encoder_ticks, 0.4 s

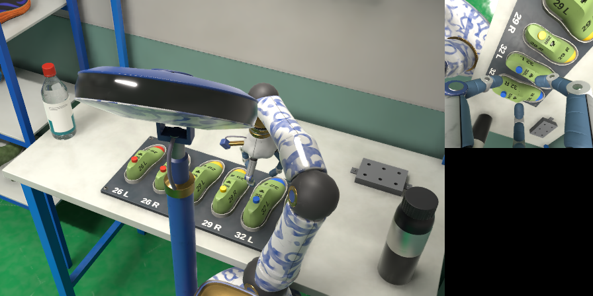R joints -70 -18 -33 111 -10 85 41, 305 125 192, 0 0 -100, 100 -1 0, 60, tips 0 -38 140, 32 19 140, -32 19 139. Torso joints 506. Base. Camera -655 -212 1156, 69 32 -65, 42 -91 1
1246,1839,1677,3314,1935,3011,2509,60,0,-38,140,32,19,140,-32,19,139,506,0,0,2048

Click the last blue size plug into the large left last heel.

done
